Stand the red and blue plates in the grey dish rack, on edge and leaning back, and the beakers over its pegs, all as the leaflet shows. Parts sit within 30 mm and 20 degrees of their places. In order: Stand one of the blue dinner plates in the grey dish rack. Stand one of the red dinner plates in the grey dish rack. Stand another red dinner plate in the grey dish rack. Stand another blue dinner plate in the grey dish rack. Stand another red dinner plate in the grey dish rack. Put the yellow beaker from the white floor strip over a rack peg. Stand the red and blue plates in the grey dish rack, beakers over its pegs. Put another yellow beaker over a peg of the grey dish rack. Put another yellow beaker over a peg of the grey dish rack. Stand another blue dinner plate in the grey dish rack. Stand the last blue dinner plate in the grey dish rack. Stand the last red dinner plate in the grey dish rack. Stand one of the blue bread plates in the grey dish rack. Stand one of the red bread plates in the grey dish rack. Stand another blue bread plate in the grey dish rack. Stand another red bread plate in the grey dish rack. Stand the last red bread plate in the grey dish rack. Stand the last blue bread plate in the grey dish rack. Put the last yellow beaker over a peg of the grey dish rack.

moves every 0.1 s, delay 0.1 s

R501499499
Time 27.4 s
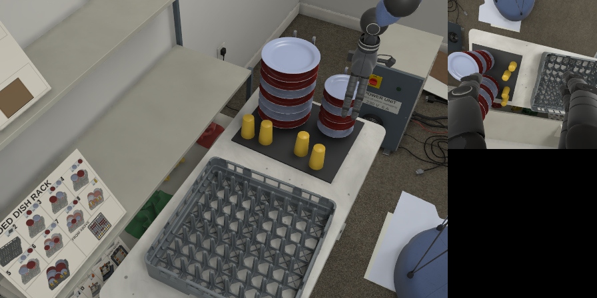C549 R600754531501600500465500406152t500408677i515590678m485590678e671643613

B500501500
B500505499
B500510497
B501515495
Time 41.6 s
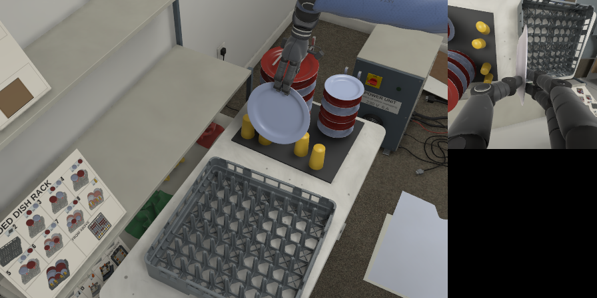C549 R543758541483596479457473414000t500490675i515510679m485510679e651664491

R466516462505473496500
R465516464505473497500
R465517465505473497500
R465516467505473498500
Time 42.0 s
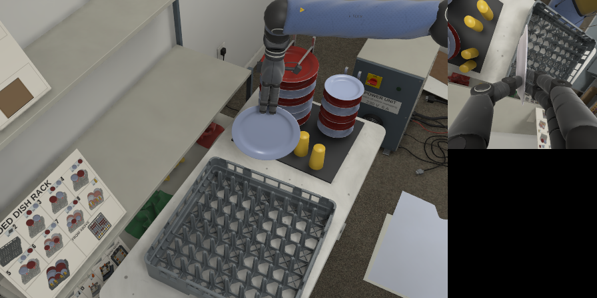C549 R529766526496598482493481402000t500490675i515510679m485510678e632659486

R464515470506473498500e454506488
R464515472506473498500
R464515474506473499500
R464515476506473500500e460511489
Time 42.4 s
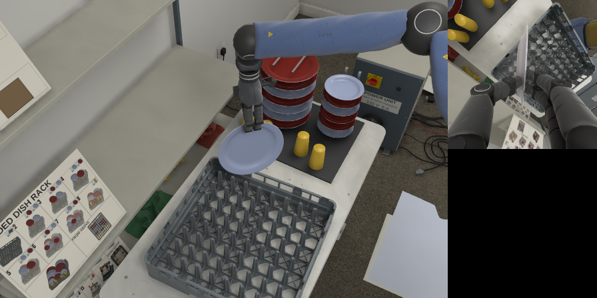C549 R514773514505599490531489406000t500490675i515509678m485510678e613659480

R464514480506473500500e463514490
R464514484505472501500
R463513488505472501500e466514488
R464512492506473502500e471517492
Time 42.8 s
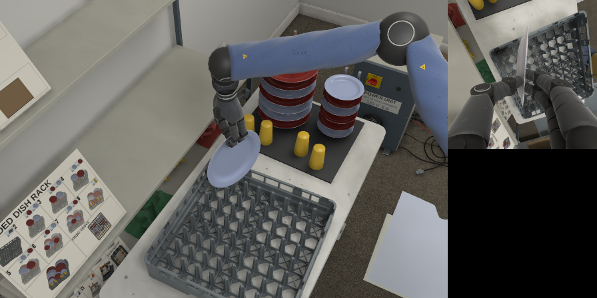C549 R499780507507600499566495425000t500490675i515509678m485510678e598662474

R468510496506476503500e477521498
R473507499505479503500e483518499
R481505501503484502500e488516500
R487502500502489502500t500519490i500477487m500477488e491513501
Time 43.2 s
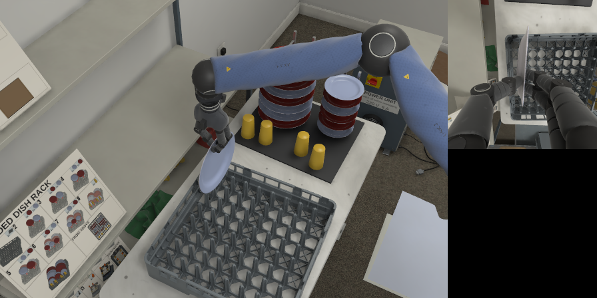C549 R486785506503600508587502452000t500490675i515509678m485510678e589668471

R494500500
R498498499501498501500
hold
hold
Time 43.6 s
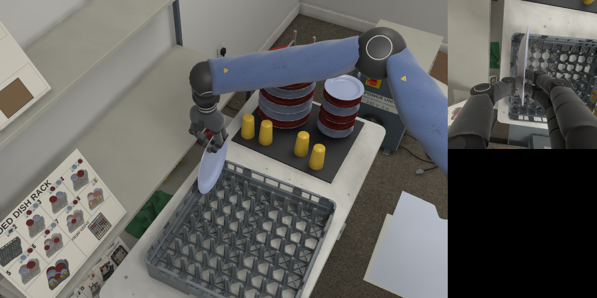C549 R484786507501600509591503458000t500490675i515509678m485510678e588670472

hold
hold
R500498498
R500497497
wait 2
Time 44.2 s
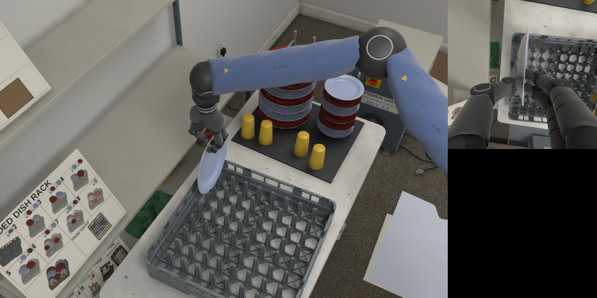C549 R484786507500600509591503458000t500490675i515509678m485509678e588670472

hold
R498506496499502496500
R497515494497503493500
R496528494498502494500
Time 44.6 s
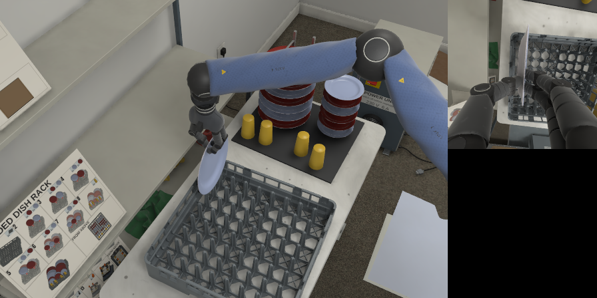C549 R483788506504600508590500457000t500490675i515509678m485509678e586671471

R499535496499501497500
R503539497
R504536498
R502528497
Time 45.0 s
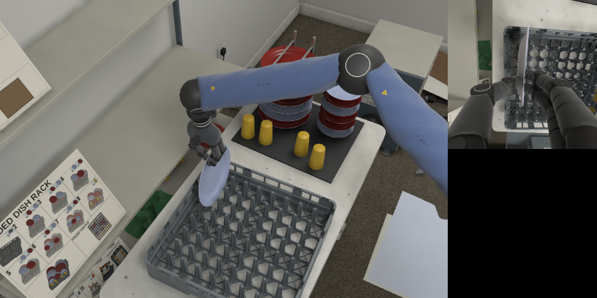C549 R483803505508600505589495455000t500490675i515509678m485509678e579681470

R500517497
R500507497
hold
R500498498
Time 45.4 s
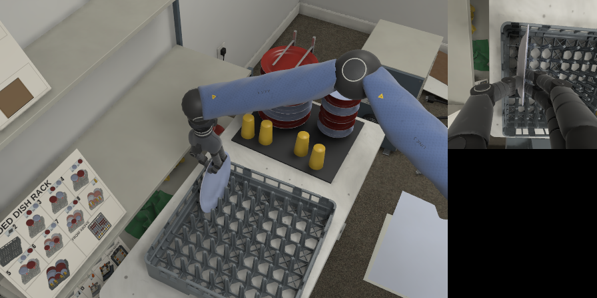C549 R483810505508600506589495456000t500490675i515509678m485509678e578686472

hold
R500499499t500515493i500483491m500482491
R501498499t500505498i500494497m500494497
R501498498t500499500i500501500m500501500
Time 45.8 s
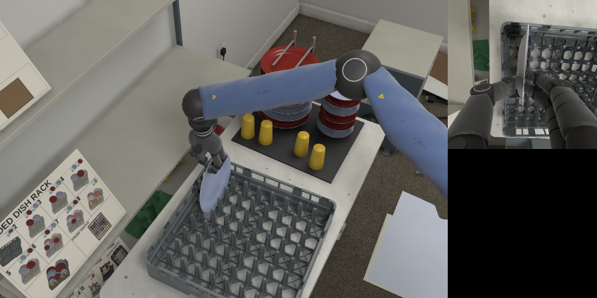C549 R483811505508600506589496455000t500489675i515509678m485510678e578686472

R502496497t500498500i500502500m500502500
R502494497t500497500i500503500m500503500
R501486498t500497500i500503500m500504500
R501478498500501500500t500486501i500513500m500513500
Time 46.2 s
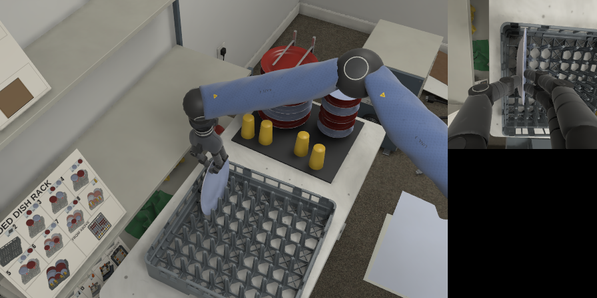C549 R484809504508600506589496455004t500486675i515512678m485513679e579686472

R507471498497508499500t500486501i500514500m500513500
R515471499494516499500
R520480502492523498500t500497500
R522490503491526498500e510510511
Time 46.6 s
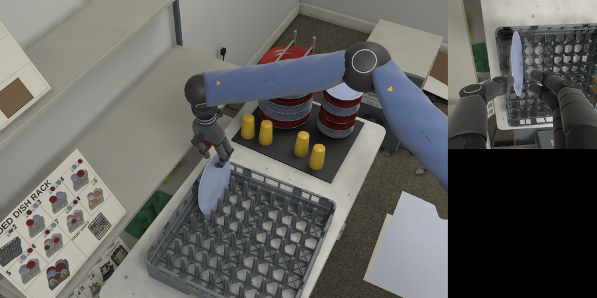C549 R488798504509600500582493443031t500472677i515526678m485525679e582681473

R523497502490527498500e512512513
R522497502490527498500e515510513
R522496501491527498500e517509514
R522496501491527498500e521510516
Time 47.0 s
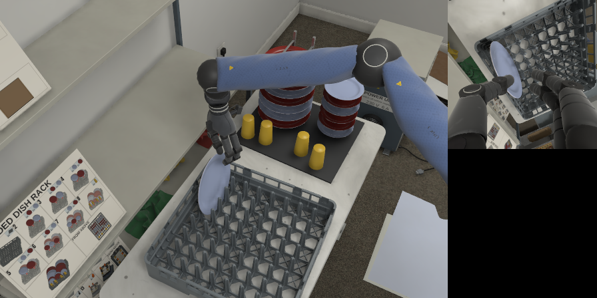C549 R497797506508598483554481418032t500472676i515527678m485526679e590683479

R523497502490527498500e525508516
R523498502490527499500e528510518
R522496503490526499500
R523497504490527499500
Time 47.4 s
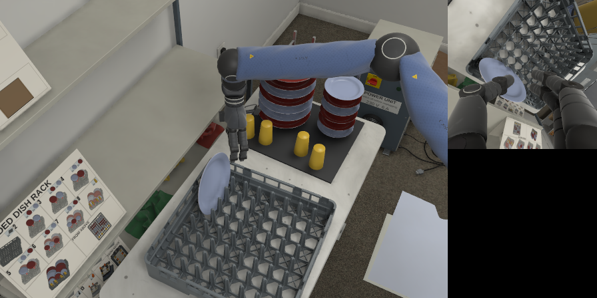C549 R506796507501595468518469407032t500472676i515527678m485526679e603685487

R525497507491527500500
R527496510491527501500
R528496513491527502500
R529496514491527502500
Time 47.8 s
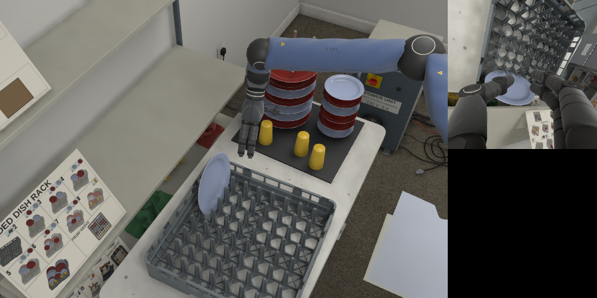C549 R516794511486590459481457412032t500472676i515527678m485526679e625693497

R530496517492527503500
R532496521492527504500
R533496525493527505500
R535496528493528506500
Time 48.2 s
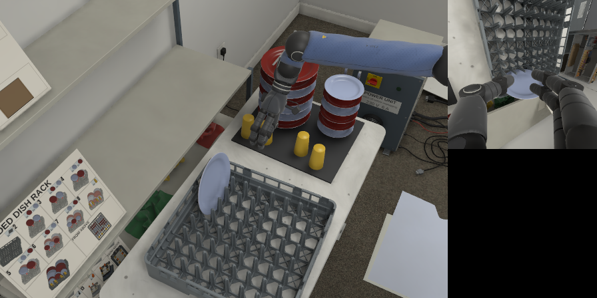C549 R528793519466584458452446431032t500472676i515527678m485526679e653705504

R536495531494528507500
R537496535495527507500
R538496538496527508500
R538496541497527509500
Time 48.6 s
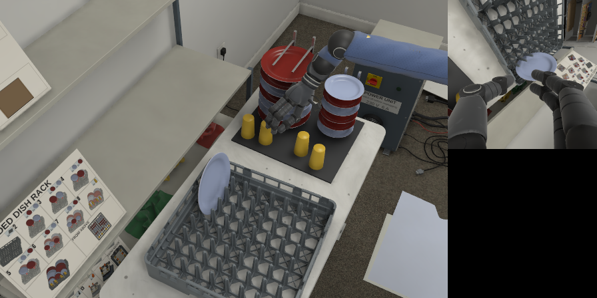C549 R543792534445578470434437459032t500472676i515527678m485526679e683717503

R538496543498527509500
R537497543498527509500e554517481
R535497543499527510500e551514482
R534497543500528510500e546514482
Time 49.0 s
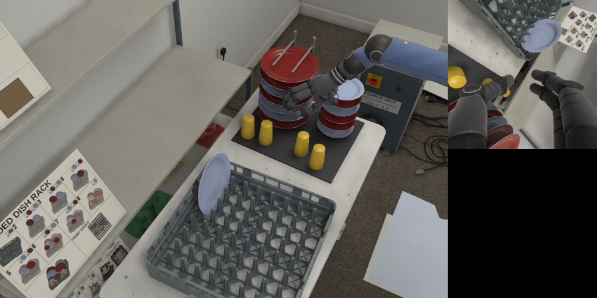C549 R558791553428569492432428488032t500472676i515527678m485526679e709725497

R532498541501528509500e539512483
R529499541502528509500
R526501539502527509500
R524501539503528509500
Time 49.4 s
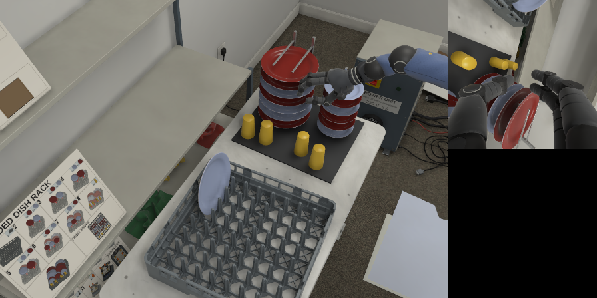C549 R571791572423560522441420513032t500472676i515527678m485526679e725729490

R521502536504528509500
R518503534504527508500
R513503530504525507500
R509502524505523506500e494506503
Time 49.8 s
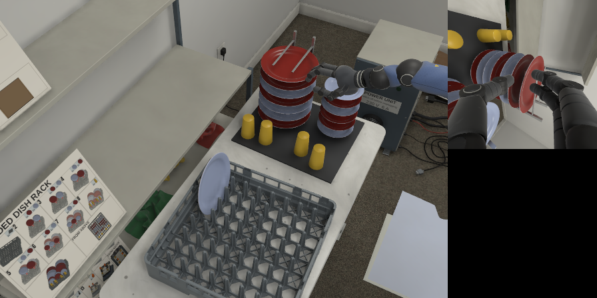C549 R580792589431550552460414530032t500472676i515527678m485526679e732733486

R505502517505518504500
R502501510503512502500
R500500504502506501500
hold
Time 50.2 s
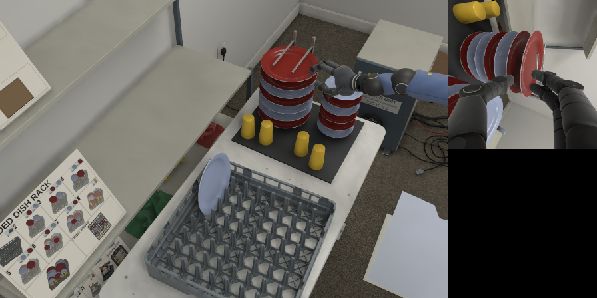C549 R583793597442545568472411535032t500472676i515527678m485526679e730735487

R499499498
hold
hold
hold
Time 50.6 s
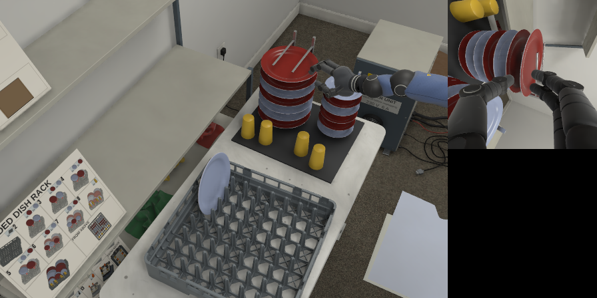C549 R583793597442544569472410534032t500472676i515527678m485526679e730735487

R499498498
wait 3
R495501504t500505500i500494499m500494499
R490505510
R487508513t500505500i500495500m500494500
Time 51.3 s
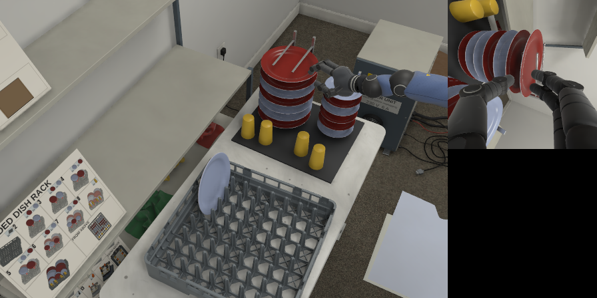C549 R582793598442544569472410534029t500473676i515526678m485525678e729735487

R487508513t500505500i500496500m500495500
R490505510t500505500i500496500m500495500
R494502506t500505500i500495500m500495500
Rt500505500i500495500m500495500
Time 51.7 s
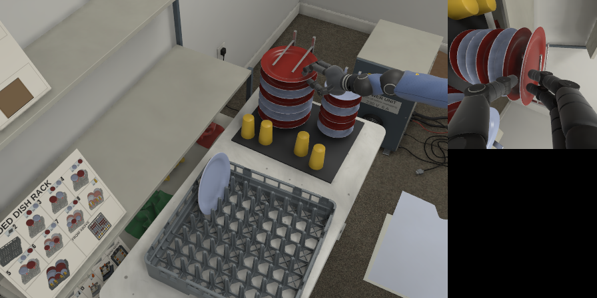C549 R577798604442544569472410534016t500480676i515519678m485518678e722738491

Rt500505500i500495500m500495500
R500498499t500505500i500495500m500495500
Rt500505500i500495500m500495500
Rt500499500i500495500m500495500
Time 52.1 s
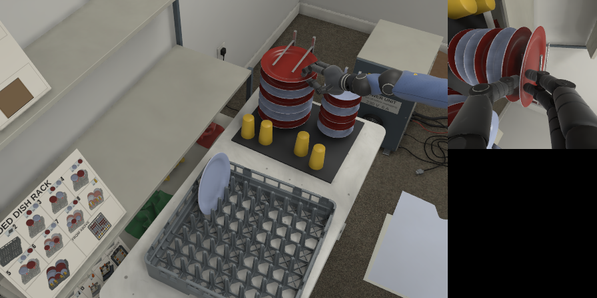C549 R576798604442544569472410534004t500486677i515513678m485512678e721738491

Ri500498500m500500499
Rt500511495i500494497m500492496
Rt500522490i500487494m500485493
Rt500527486i500480490m500479490
hold
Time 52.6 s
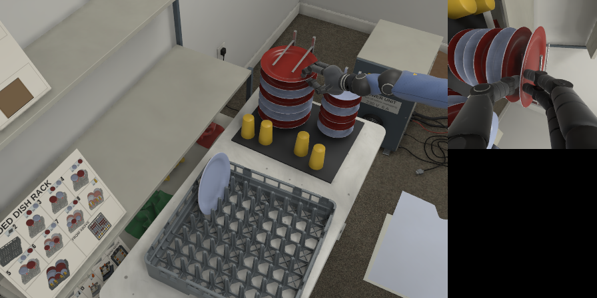C549 R576798604442544569472410534000t500488676i515510678m485510678e721738491

Rt500524487
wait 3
R501498498
hold
hold
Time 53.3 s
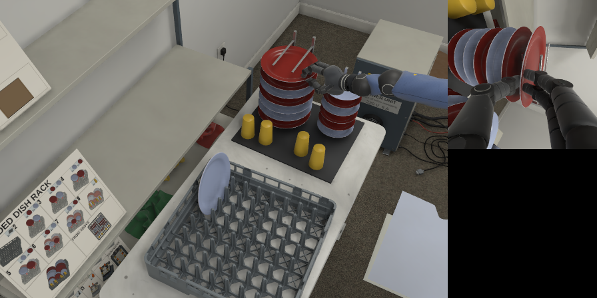C549 R576798604442544569472410534000t500489676i515510677m485510678e721738491

hold
R504493490
R508487481
R512482473
R513480468e522489489
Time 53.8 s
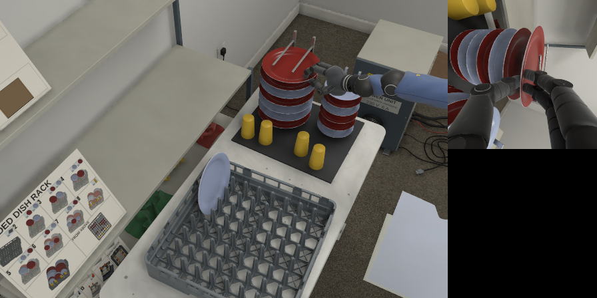C549 R578796601443544569472410534000t500489676i515510677m485510678e725737489

R514478467499500499500
R513474468498499498500
R511468471495499496500
R510461475491500493500
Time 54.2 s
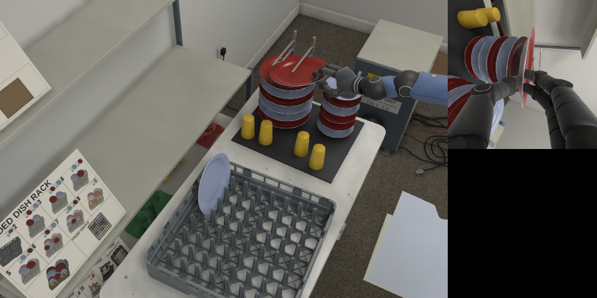C549 R584788588443545569471411534000t500490675i515510678m485510678e734733484

R506457481488500490500
R503455487486500488500
R501452490483499486500
R500449488482497484500t500522489i500480490m500478489e452468525
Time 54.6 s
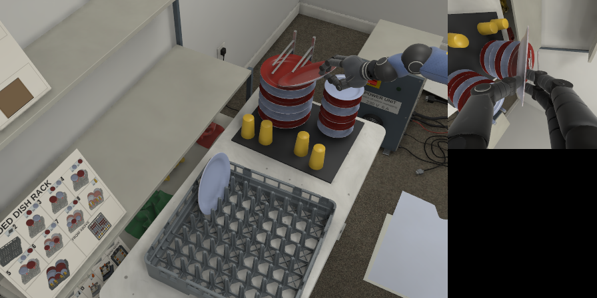C549 R587773580449561561461421546000t500490675i515510678m485510678e733727486

R497458484484491484500e456471521
R491474478488483486500e466478515
R485492475493476490500
R484506476497473492500
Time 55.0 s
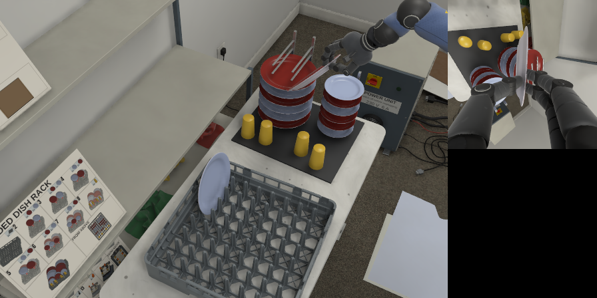C549 R587758573457581540440441554000t500491675i515511678m485510678e718716493

R481508475498472494500
R475508470499472495500e484493506
R471508466500472495500e482488506
R468506462501472495500e477485507
